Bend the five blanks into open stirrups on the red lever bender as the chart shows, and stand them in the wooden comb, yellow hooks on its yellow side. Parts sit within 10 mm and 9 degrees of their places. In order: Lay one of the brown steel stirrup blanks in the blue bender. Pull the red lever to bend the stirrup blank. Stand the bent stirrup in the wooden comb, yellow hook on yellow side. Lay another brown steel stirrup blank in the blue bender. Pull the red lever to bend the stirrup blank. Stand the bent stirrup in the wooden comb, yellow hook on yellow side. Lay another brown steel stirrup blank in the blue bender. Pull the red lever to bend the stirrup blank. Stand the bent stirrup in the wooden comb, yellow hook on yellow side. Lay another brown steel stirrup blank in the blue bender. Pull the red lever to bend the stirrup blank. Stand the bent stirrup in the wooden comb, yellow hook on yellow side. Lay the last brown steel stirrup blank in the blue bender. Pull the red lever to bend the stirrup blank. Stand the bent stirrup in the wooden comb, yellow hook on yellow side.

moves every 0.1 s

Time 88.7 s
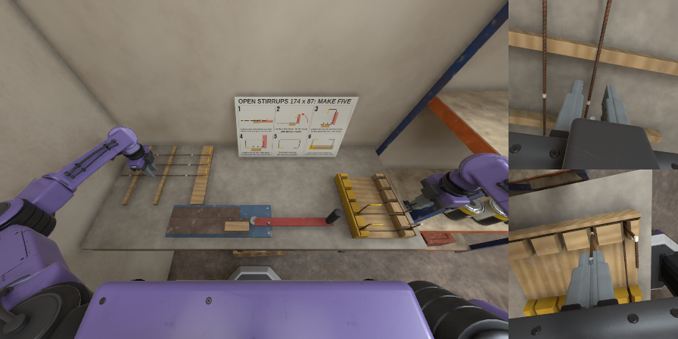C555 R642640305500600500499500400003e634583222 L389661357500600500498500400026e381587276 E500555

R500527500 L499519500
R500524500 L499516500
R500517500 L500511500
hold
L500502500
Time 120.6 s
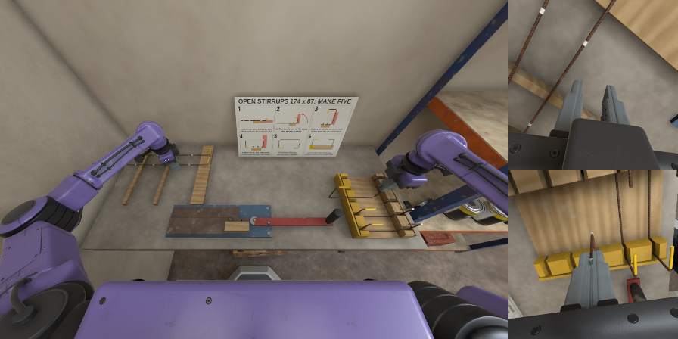C555 R620634320499600500499500400003e636575238 L414656364503600507538505408026e386593280 E500555

R572504499 L445504520496526503500e511500513
R563503499 L446504519496525503500e514500516
R550503499 L447503518497525502500e516499519
R534502500 L454503516497522502500e518498518
R519501500 L464502512498517502500e516498518
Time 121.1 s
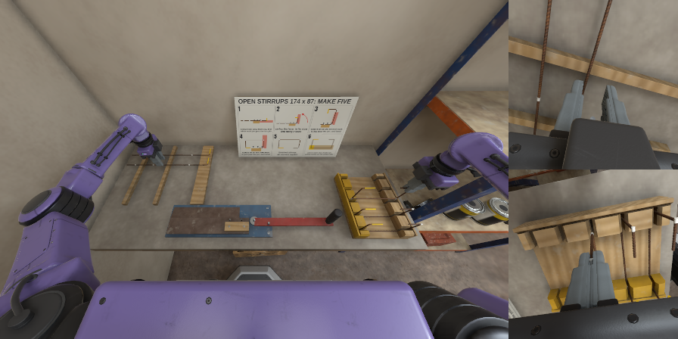C555 R641635319499600500498500400003e636576235 L394657371502600501506501400026e392593286 E500555

L476502508498512502500
hold
L494500502500503501500
hold
hold
hold
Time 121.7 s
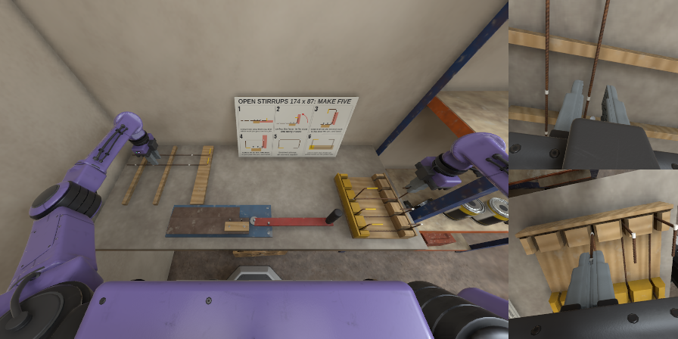C555 R643635319500600500498500400003e636576236 L389657373500600500498500400026e395593290 E500555

hold
R500508500 L499506500
R500516500 L499512501500499500500
R500524499 L498518501
R500527500 L498520501
R500527500 L499519500
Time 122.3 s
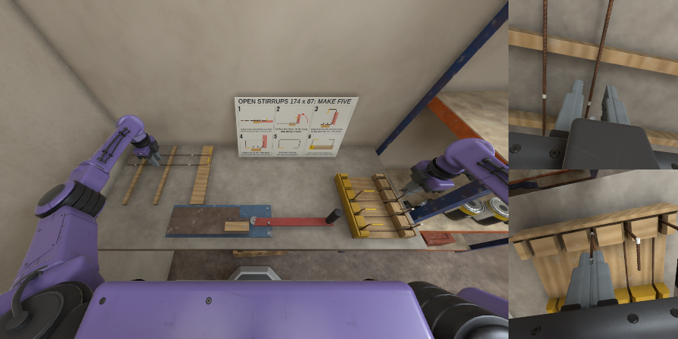C555 R643641319500600500498500400003e636576236 L389662373500600500499500400026e397594291 E500555

R500524500 L499516499
R500516499 L500511499
hold
hold
R500501500
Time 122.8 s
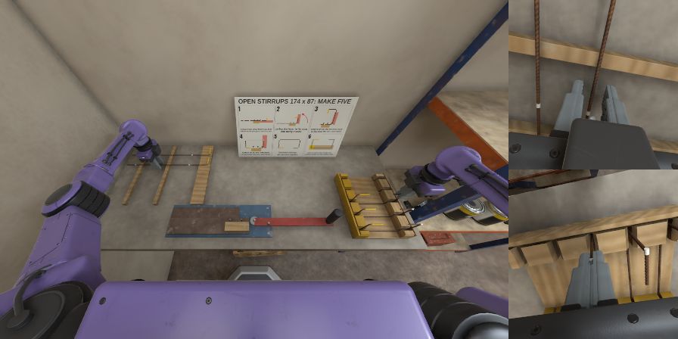C555 R643648319500600500498500400003e636576237 L389666373500600500499500400026e398595291 E500555

hold
hold
R500500500500500499540 L500500500500500500474
R500500500500500499540
R500500500500500499528
hold
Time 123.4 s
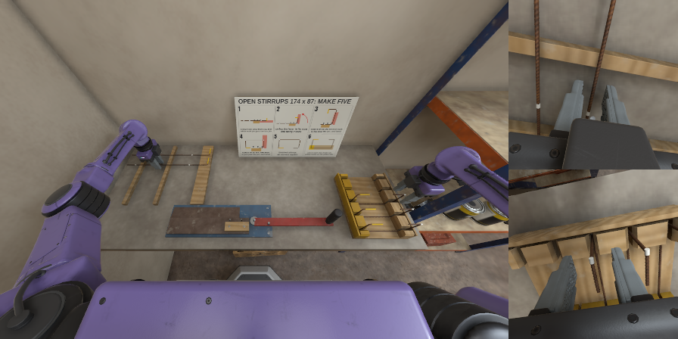C555 R643648319500600500499500400044e636576237 L389666373500600500499500400023e398595291 E500555

hold
hold
R500498500 L500498500
R500490500 L500488500
R497480499 L502478499
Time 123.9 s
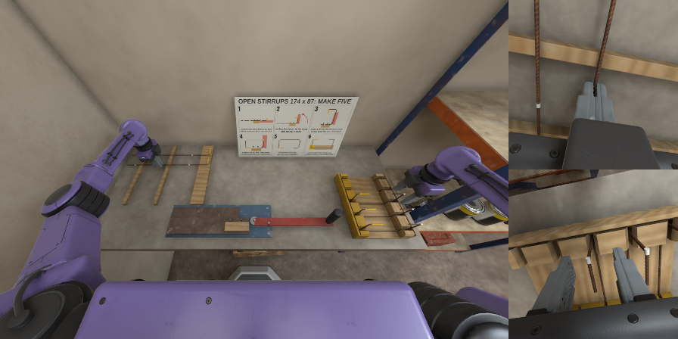C555 R643647319500600500499500400046e636576237 L389666373500600500499500400003e398595291 E500555

R486471496 L512471489e478494482
R472467491 L526470475e468495470
R456475486 L539479462500500500500e464498462
R444485483 L548488453e467497462
R437495481 L553497448e472497464
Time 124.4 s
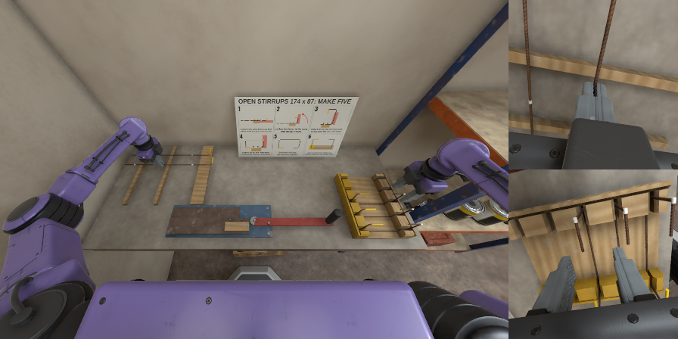C555 R631637316501600500498500400046e636577232 L399656364499600501499501400003e386593281 E500555

R433500480 L555500446e477496469
R432502480 L556502446e482496474
R431502480 L556502446e486496478
R431501479 L556502446e489496482
R431502479 L556501446e492498486
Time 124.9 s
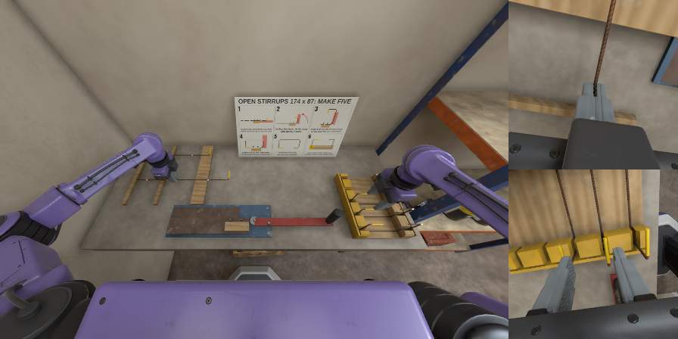C555 R608637310501600500498500400046e636578231 L417656345499600501499501400003e379591270 E500555

R432503479 L556502447
R435506480 L556501447
R445513484 L555502447
R457522488 L555501447
R471531493 L556502447e507511507
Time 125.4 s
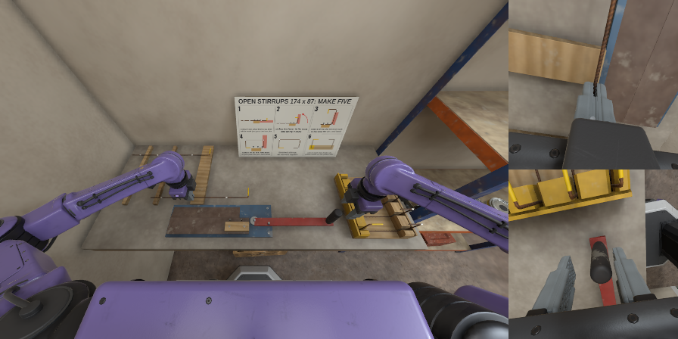C555 R582640303501600500498500400046e636574240 L441657322499600501499501400003e378591268 E500555

R482536496 L557502449e511515512
R489535498 L558505455499501499500e518521518
R494530499 L556507463e523522523
R496520499 L547508474e524521522
L536507483
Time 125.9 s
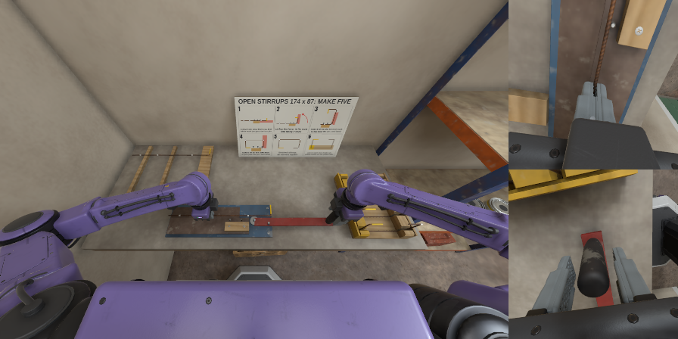C555 R576653302501600500498500400046e635573247 L462659305499600500498500400003e384599275 E500555

L522505491
hold
R500500500
hold
hold
L501504499
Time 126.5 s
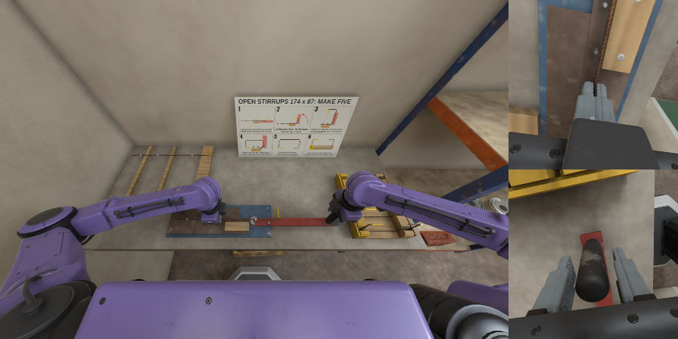C555 R576654302500600500499500400046e635574248 L468660303500600500498500400003e388601278 E500555

L502508498
L502511498
L501512499
L500512500
L500512500
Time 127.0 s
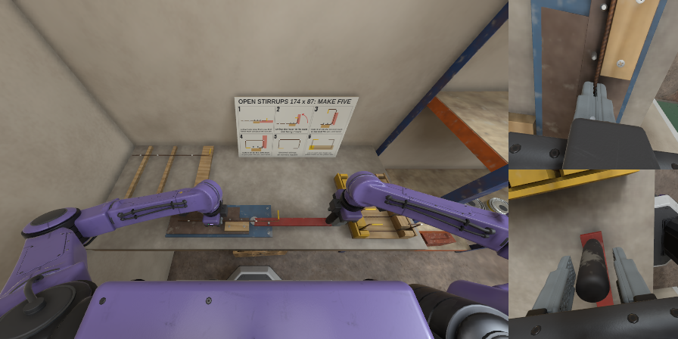C555 R576654302500600500499500400046e635574248 L468664303500600500498500400003e389603277 E500555

hold
hold
hold
hold
R500500500500500500482 L500500500500500500540
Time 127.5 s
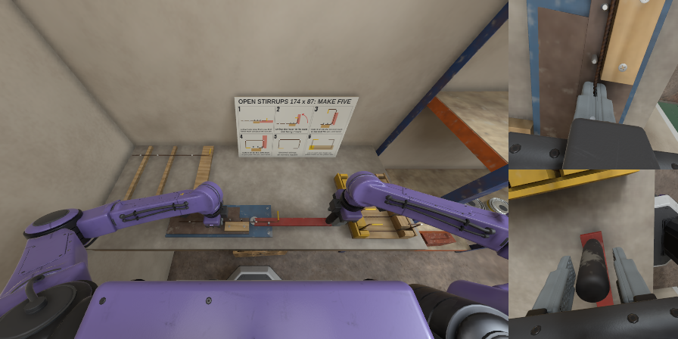C555 R576654302500600500499500400046e635574248 L468666303500600500498500400003e389604277 E500555

L500500500500500500540
L500500500500500500539
R500500500500500500497
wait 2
R500500502 L500499500
R500500512500496500500 L500494500
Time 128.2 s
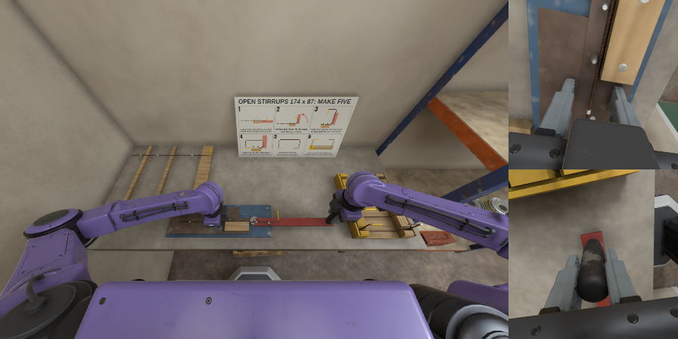C555 R576654302500600500499500400029e635574248 L469666303500600500498500400044e389604277 E500555

R499500527500492499500 L500487500
R496500546500487497500e487491544 L503476501500499500500e500494505
R493500564501482496500 L506469502500498500500
R487500580501479495500 L508473504499493500500
R479500588501477495508 L508483507498488499500
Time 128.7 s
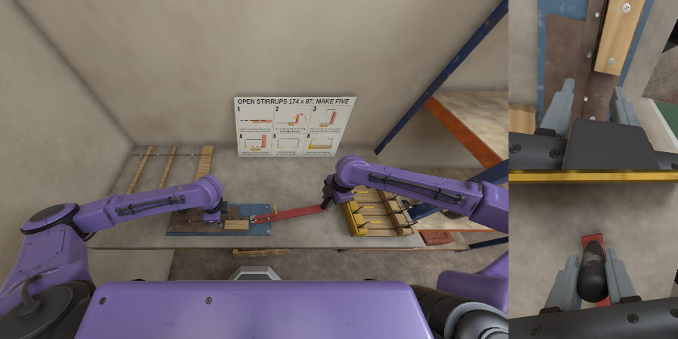C555 R574654321504600500520500402030e630570266 L470657304500600501502501400044e388601282 E500555

R471500587502477495500e457492569 L508493507497484498500
R464500583503477495500e452498565 L508497505497482498500
R457500577503477495500e449502559 L510498504498481498500
R451499573503477496500 L511499504498481498500e508502508
R444499570504477496500 L512500505498481498500e509504508
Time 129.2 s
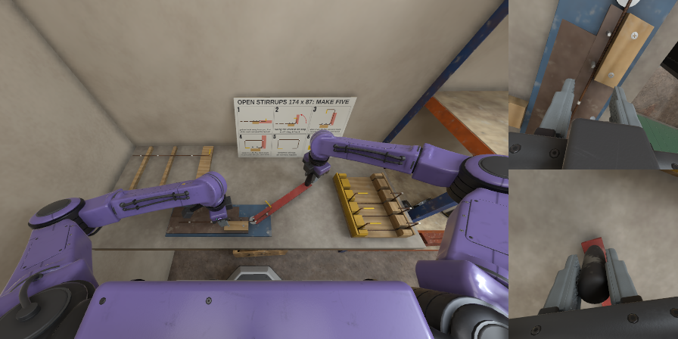C555 R562654349510599505550499413030e612569289 L474655304502600498527498404044e390600284 E500555

R438499566504477496500 L512501505498481498500e509505508
R433499560505477496500 L512501505498481498500
R430499554504477496500 L513501505498482498500
R426499547505477497500 L513501504498482498500
R426499539505477497506 L513500503498482498500
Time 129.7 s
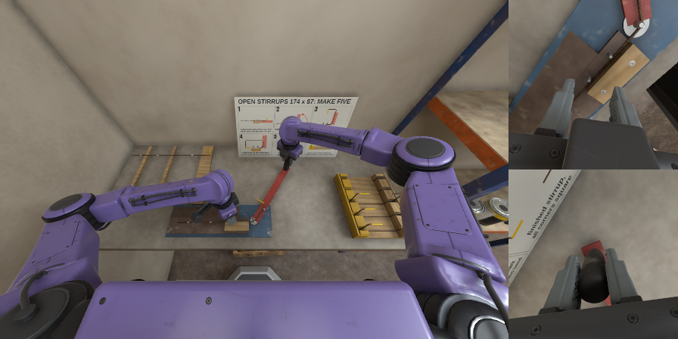C555 R543654367513598512572499431030e590573303 L480655304505600497548495412044e395601287 E500555

R420499533505477498500e430514517 L514500503498481498500e508504506
R415500529505477498500e429515511 L513501504498481497500
R410500522505477498500e428515506 L511501504498481497500
R411500515505478498500e429513501 L510501504498481497500
R423500508504482498500e438512497 L511500504498481498500
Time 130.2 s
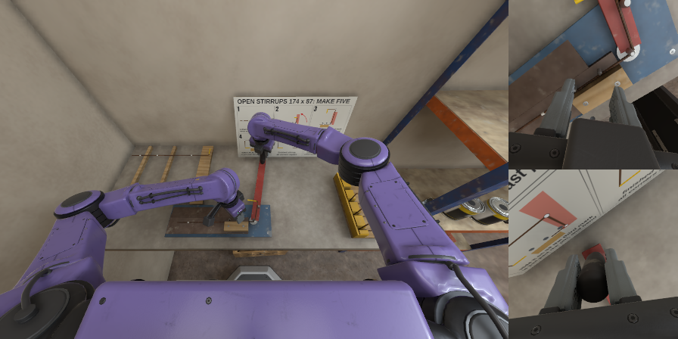C555 R512653379511597523591500459030e563578308 L486654305508600496571491430044e398602289 E500555

R440500502503487499500 L511500503499481498500
R459500500502492499500 L512500503499481498500
R476500498501497500500 L512500503499481498500
R498500498500503501500 L512500503498481497500
R520500497498510501500 L512500503498481497500e509503505
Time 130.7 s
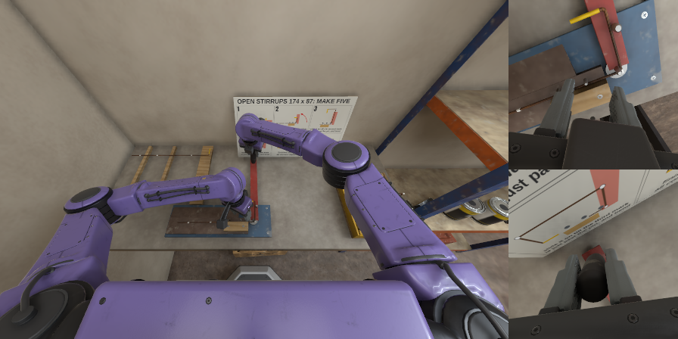C555 R504653379509596526594500466029e554579307 L492654305511599497586488451044e402602292 E500555

R541500494497515502500 L512500503498481497500e509504504
R561500490496520502500 L513499502499481498500e510504504
R574500484496522502500 L517499501499482499500
R578500478495522502500e566489492 L519499501499482499500
R575500472495522503500e567490488 L518499501498482498500
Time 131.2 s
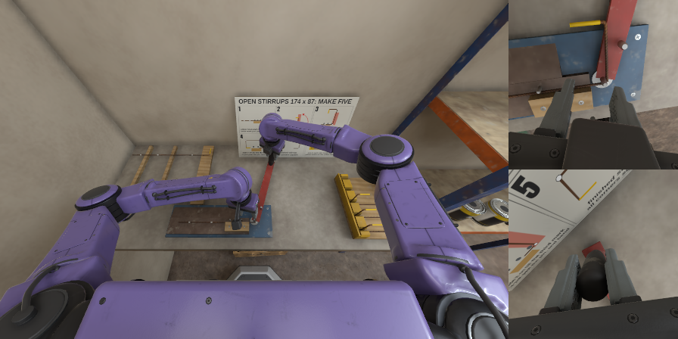C555 R528654374512598518581501442029e574575307 L498654306515599498596485474044e407603293 E500555

R570500467495522503500e566491484 L514499501498482498500
R565500462495522503500 L511499501499483498500
R562500457495522503500 L510499501499485499500
R559501452496522503500 L509499500499488499500
R556501448496522503500e556490465 L507499500499491499500
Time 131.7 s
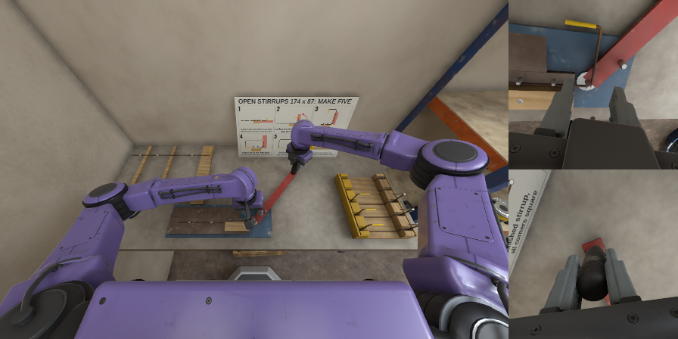C555 R553653358511599510560501420029e600570298 L503654307517599499598483495044e410603295 E500555

R551501444496523503500e554493461
R546501440496523504500e552495456 L502500500
R541501436496523504500e550497451 L503502503
R537501433497522504500e547501447 L506506505
R531501430497522504500e544504442 L510510511
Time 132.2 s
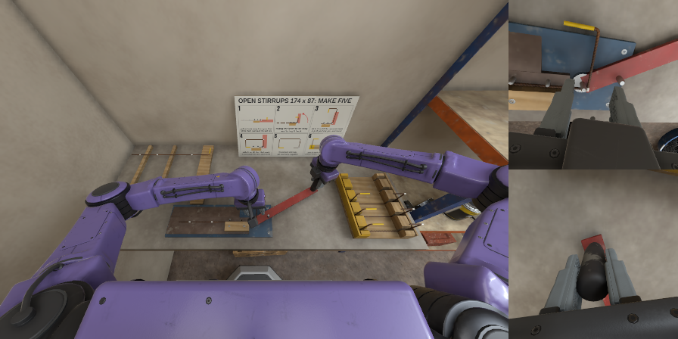C555 R569653337508600504535501406029e620568280 L504654307518598499598482499044e412603296 E500555

R526501428498521504500 L513514514
R519501426498522505500 L511519511
R513500427498521505500 L507522507e509512496
R507500436498518504500 L503523503e505512493
R503500448498514503500 L500521500501500500500e502511492
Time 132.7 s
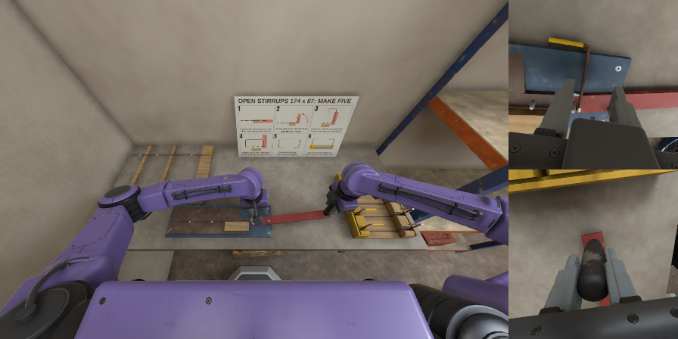C555 R576653308502600501504501400029e633571255 L508663311517599499599483499044e416607296 E500555

R501500467499509502500 L500516500
L501511500
L508506501
L517503500
L530501499e528504508
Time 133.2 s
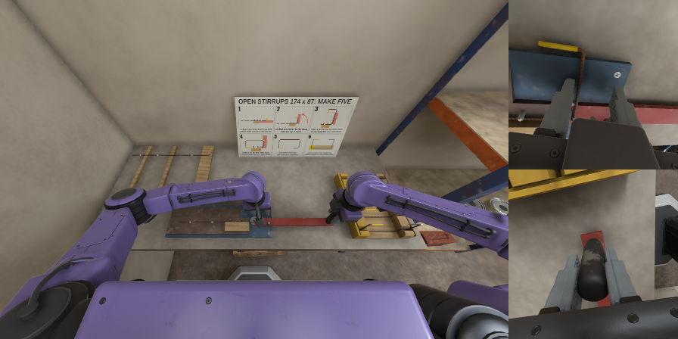C555 R576654302500600500498500400029e635574247 L510667311517599500598483498044e418610295 E500555

L541500499e539505509
L552500499e550505509
R500500499 L559500499e557502508
L564499499e561500506
L565499499e563498502
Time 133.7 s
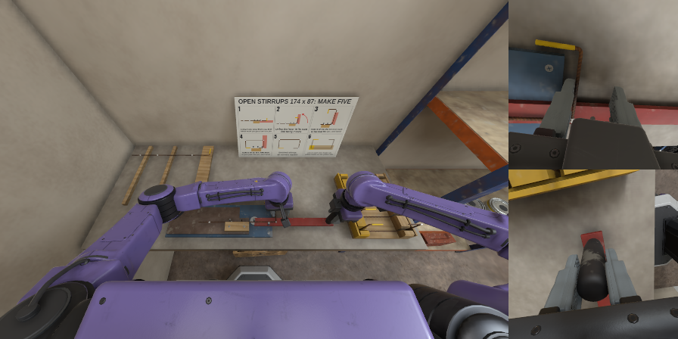C555 R576653302500600500498500400029e635573247 L532667311517599499599483498044e437611298 E500555

L563499499e562497498
L558499499e558496495
L547499499e547496493
L535499500
L521499500
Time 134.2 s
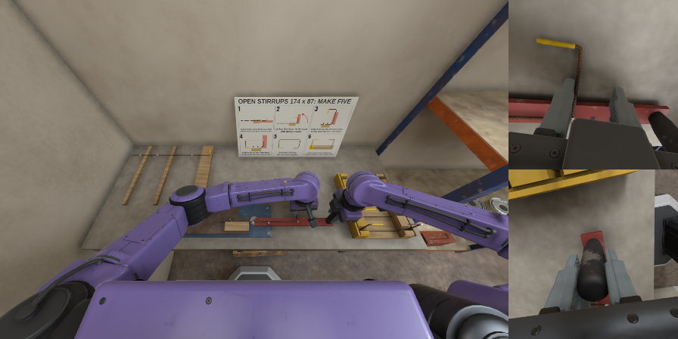C555 R576653302500600500498500400029e635573247 L551667311517599499599483498044e459609296 E500555

L511499500
hold
hold
hold
L498489500
R500501502500499500500 L493477499
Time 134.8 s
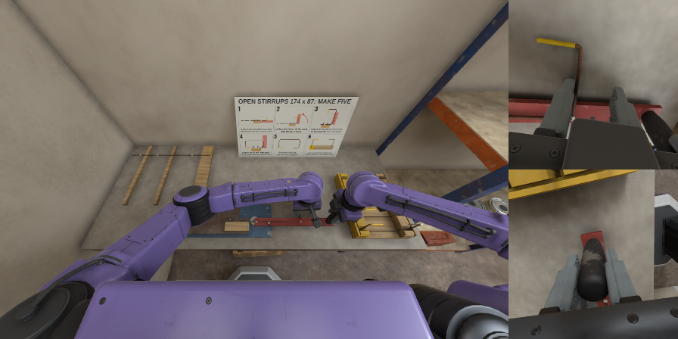C555 R576654302500600500498500400029e635574247 L553666311517599500598483498044e461609296 E500555

R500501512500496499500 L478468498e476492512
R499501526500491498500 L461466497e459493513
R497501546500486497500e487490545 L444475496e443497511
R493501563501482496500e479488558 L432485496e433500506
R487500581501479495500e470488569 L425495497e427501500
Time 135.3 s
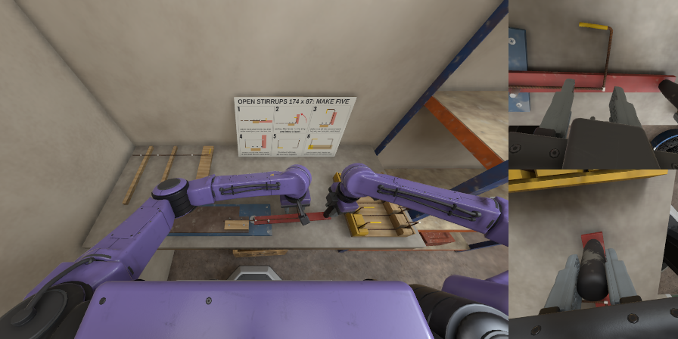C554 R576654312503600500510500401029e632571261 L538655311518598501598482498044e445607304 E500555

R479500589501477495500 L422500499e425500494
R471500589502477495500 L423502499e426498488
R464500584502477495500 L427501497e431497484
R457500577503477495500 L439500496e444496483
R451500574503477496500 L454500497e459496485
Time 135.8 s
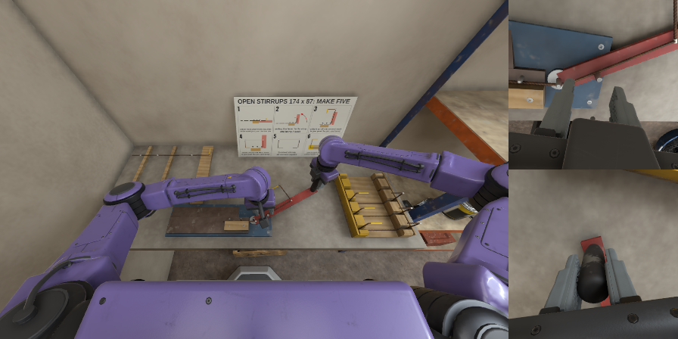C555 R567654341509600503541499409029e617568285 L510654308518598501598482498044e417606298 E500555

R444500570504477496500 L471501500
R438500566504477496500
R433500560504477496500
R430500554504477496500e434512534
R426500548504477496500e432516527
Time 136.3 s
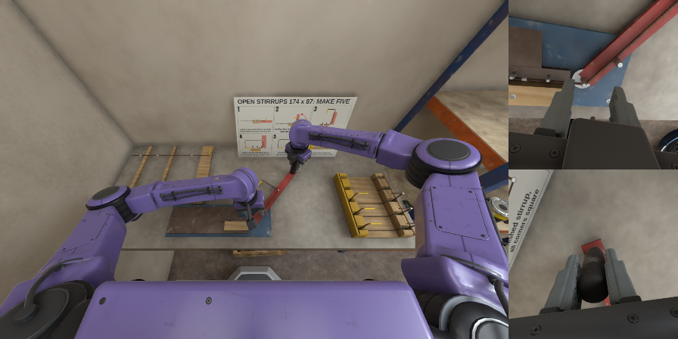C555 R547654364512599511567500426029e594571302 L503654307517599500599483498044e410606295 E500555

R425499540505477496500 L498501502
R420499534505477498500
R415499528505477498500
R411499522505477498500e428513506
R411500515505478498500e429514501
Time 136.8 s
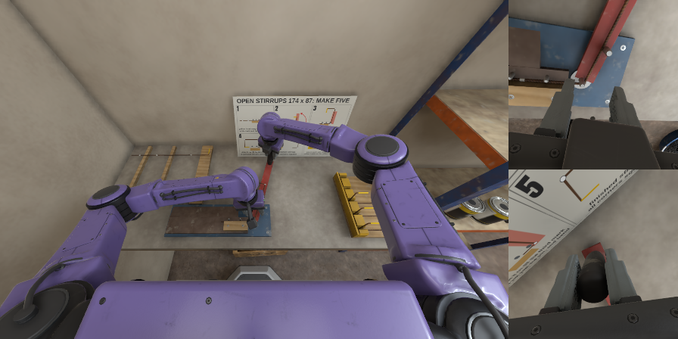C555 R523653376512597519586500448029e568576308 L503653307517599500599483498044e409605295 E500555

R423500508504482498500e440512496
R439500503504487499500e453510496
R458500500502492500500
R475500499501497500500
R498500498499503501500
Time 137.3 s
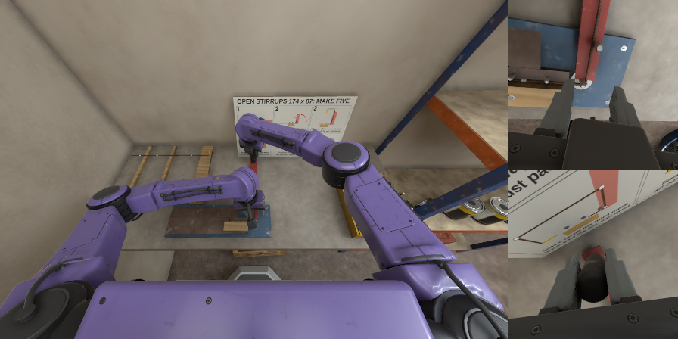C555 R503653379509596526594500467030e553580307 L503654307517599500599483498044e410605295 E500555

R519500497498509501500
R541500494497515502500
R560500490496520502500e554491501
R574500484496523502500
R577500478495523502500 L504499498
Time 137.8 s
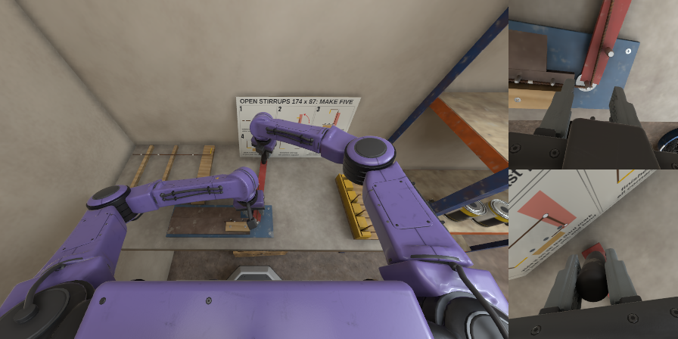C555 R520653376511597520586501449029e570576307 L504654307518598500598482498044e412605294 E500555

R575500472496522502500e566486488
R569500467495522503500e566489483
R565500462495522503500
R562500457495522503500
R559500452496522503500 L500500499
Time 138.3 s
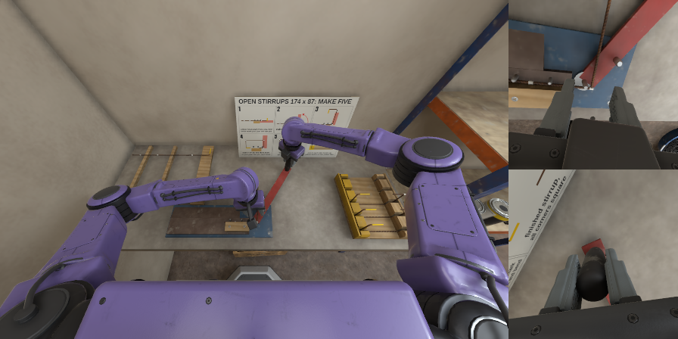C555 R546654364512599512567501426029e595571300 L504654307517598500598483498044e412605294 E500555

R556500448496522503500e557492465
R551500444496522504500
R546500440496522504500 L500500500
R541500436497522504500 L502502503
R536500433497522504500e546500448 L506505506
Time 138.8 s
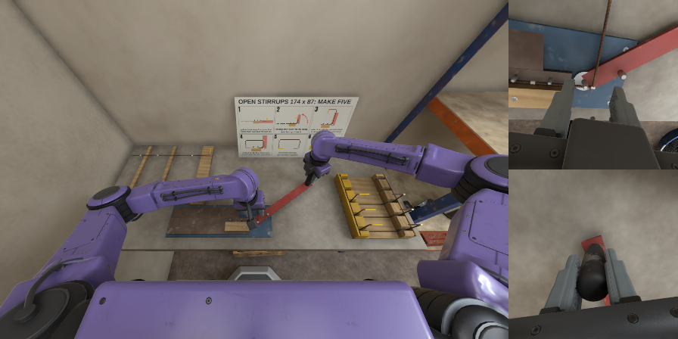C555 R566654342509600505541501409029e617568284 L504655307517598500598483498044e412606294 E500555

R531500430497522504500e543504443 L510509511
R525500428498522505500 L513513514
R519500427498522505500 L511519511
R513500428498521505500 L507523507
R508500436498518504500 L503523502e504513494
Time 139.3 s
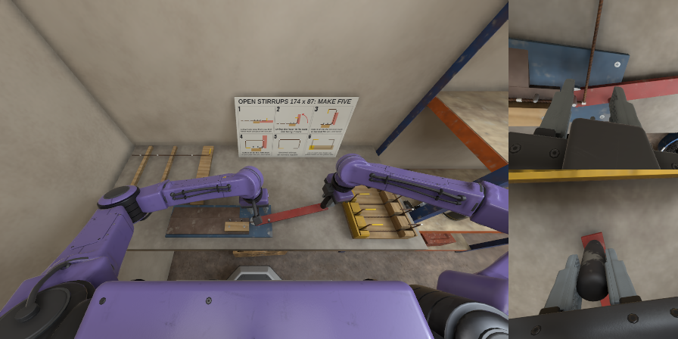C555 R575654315503600501511501401029e632571260 L508660311517599499599483498044e416608295 E500555

R503500448499514503500 L501521500
R501500467499509502500 L500516499
L501511500
L508507500
L517503500
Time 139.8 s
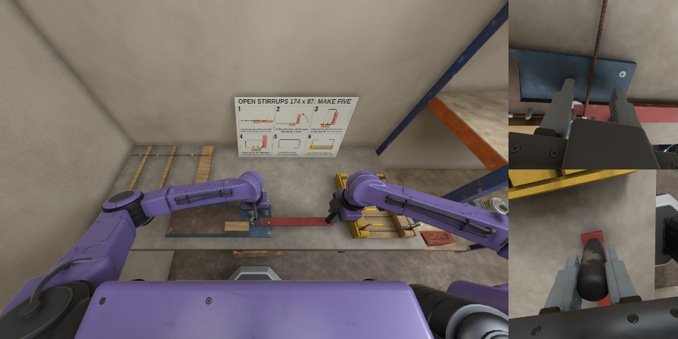C555 R576654302500600500498500400029e635574248 L509666312517599500598483498044e417611294 E500555

R500501498 L529501500e527504507
L539500500e537505508
L546499500e544505508
L549499499e547503508
L543499499e541501506
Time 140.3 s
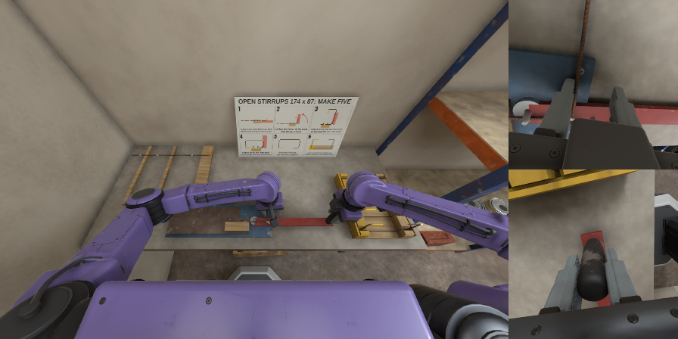C555 R576654302500600500498500400029e635574247 L521667311517599499599483498044e431613296 E500555

L533499499e532500503
L520499500
hold
L504500500
hold
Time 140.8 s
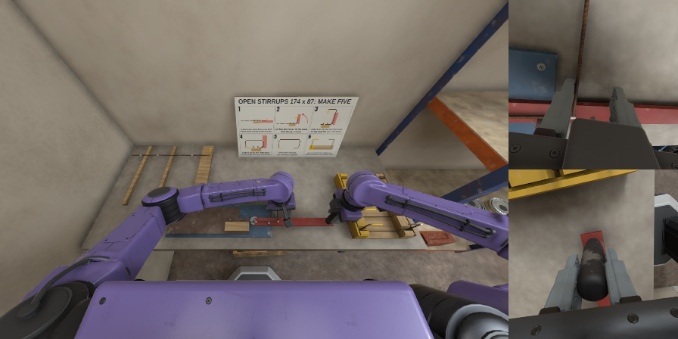C555 R576654302500600500498500400029e635574247 L532667311517599500599483498044e439612297 E500555

hold
hold
L498492500
R500501502500499500500 L495482499
R500501512500496499500 L486471498e485488507
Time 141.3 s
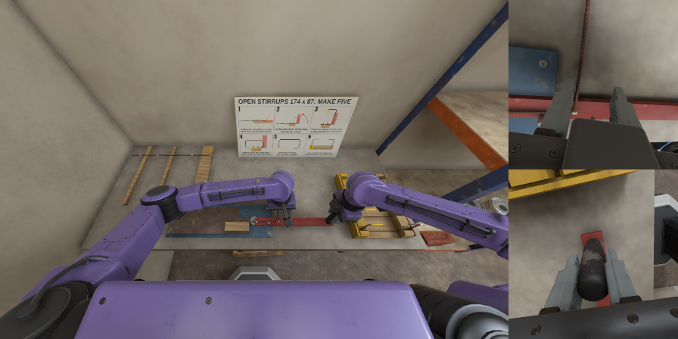C555 R576654302500600500498500400029e635574248 L531665311517598500598483498044e439612298 E500555

R500501527500491498500 L475465497e474486507
R497501546500486497500 L460471495e460488502
R493501562501482496500 L449481493e449492495
R487501574502479495500 L444491492e446495489
R480501586502478495500 L445497494e448496486
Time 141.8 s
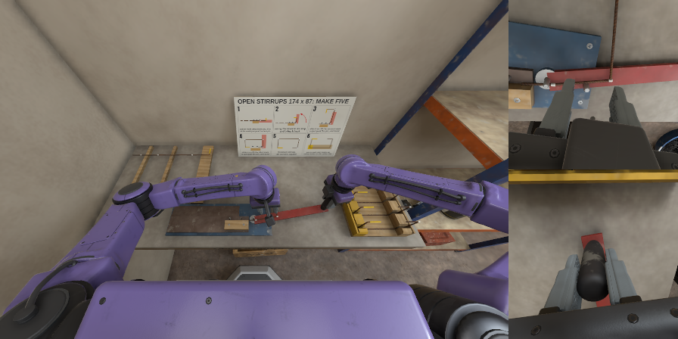C555 R575654318504600500516500401029e630570266 L516654310518598501598482498044e423608301 E500555

R471501589502477495500 L453501498e457496486
R463500587502477495500e451497566 L464502500
R456500580503477495500e447502561 L478501500
R451500574503477496500 L488501501
R444500569504477496500
